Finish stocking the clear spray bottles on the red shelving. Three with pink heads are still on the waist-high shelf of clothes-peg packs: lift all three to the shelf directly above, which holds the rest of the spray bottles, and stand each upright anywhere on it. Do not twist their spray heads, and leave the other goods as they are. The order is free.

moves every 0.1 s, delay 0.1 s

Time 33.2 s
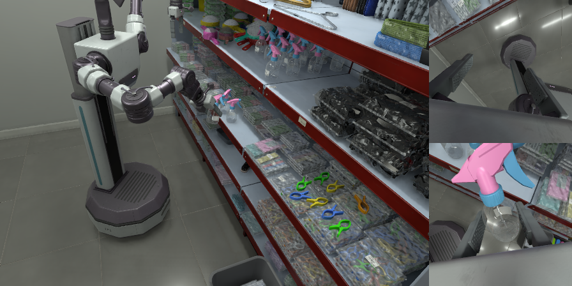C536 R508673540551578537581472448058e435623466 L451610648500600500472500404104e395545678

R516443518515506493500
R515442518516506493500
R515441518516507493500
R514441517516506494500
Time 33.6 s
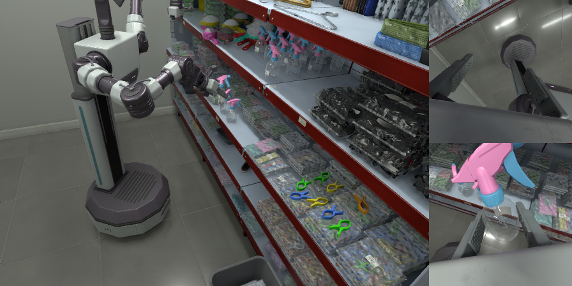C536 R515649548562562548573478435058e436618467 L451610648500600500472500404104e396545678

R513441516516506494500
R513440515516506493500
R512441515516506493500e505487507
R512441514516506493500e506487508
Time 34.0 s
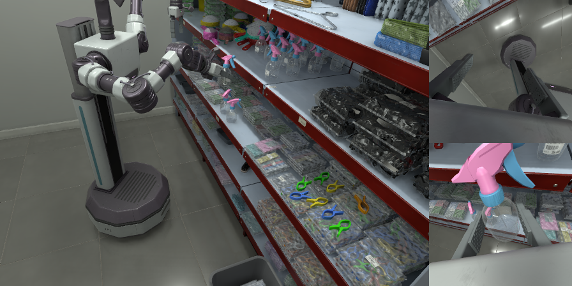C536 R521626555570547554565488425058e438614469 L451610648500600500472500404104e396545678

R513442515515506494500
R521458519511504496500
R531477524507502497500
R540494529 L499499500
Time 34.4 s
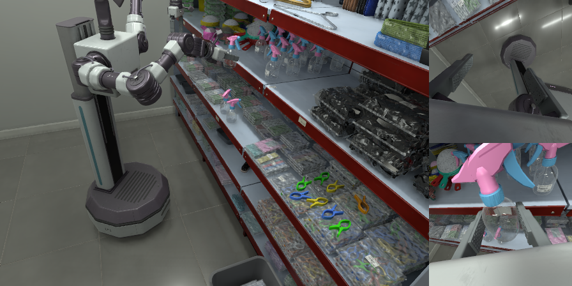C536 R526608561576533556560498420058e441609474 L451610648500600500472500404104e396545678

R544501530501501499500
R542504530
R539504527
R533503523
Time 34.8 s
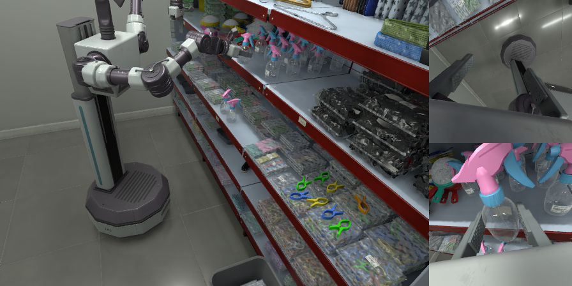C536 R544607574576531557560500420058e450608490 L452610648500600500472500404104e395545677

R529504520
R523505516
R518508511
R510509506
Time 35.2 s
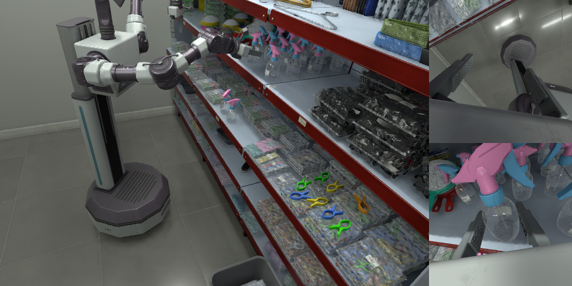C536 R555609583576531556559500420058e455607503 L451610648500600500472500404104e395545677

R504509502
R500505501
hold
hold
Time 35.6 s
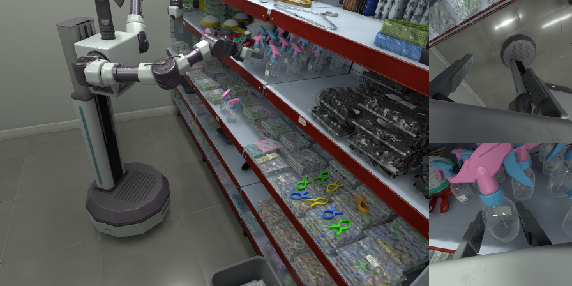C536 R558612584577531556559500419058e456608507 L451610648500600500472500404104e395545677

R498499499
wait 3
R497499498
hold
R497498498
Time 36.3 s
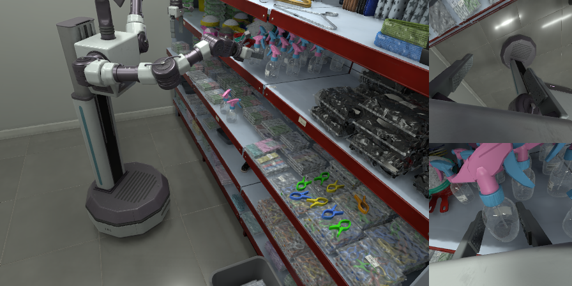C536 R557612584577531556559500419058e456608507 L451610648500600500472500404104e395545677

hold
hold
hold
R498500500
R498502499
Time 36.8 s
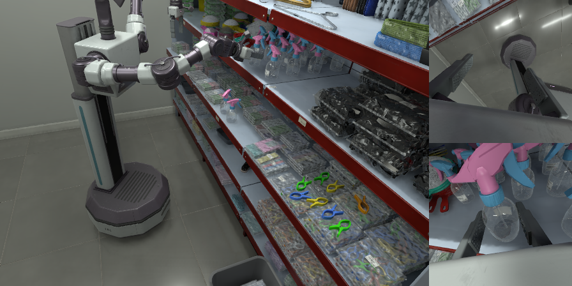C536 R557612584577531556559500419058e456608506 L451610648500600500472500404104e395545677

R498505499
R498505499
R498506499e500502499
R499505499
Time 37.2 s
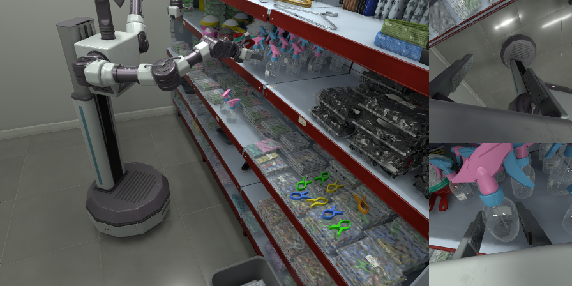C536 R557614584577531556559500420058e456610506 L451610648500600500472500404104e395545677

R499505499
R498505499
R498506499
R498499499
